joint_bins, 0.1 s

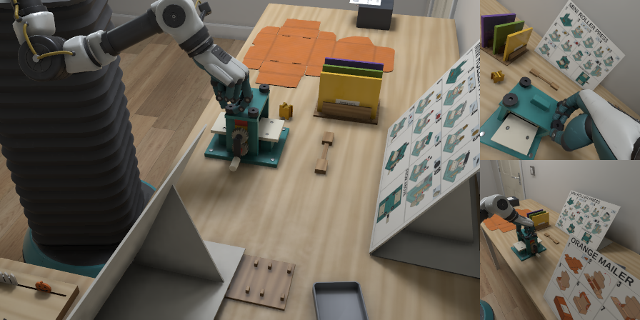R joints 13 27 103 14 -80 23, 494 -397 136, -1 0 -100, 95 -32 -1, 14, tips 17 31 125, 24 59 125, 6 61 125, -10 40 59, -21 40 54. Torso joints 428. Base. Camera 521 -1348 720, -1 79 -61, 100 0 -1

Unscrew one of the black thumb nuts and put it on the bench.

130 140 123 165 133 89 0 128 128 128 128 128 128 128 128 128 128 128 128 128 128 128 128 128 128 128
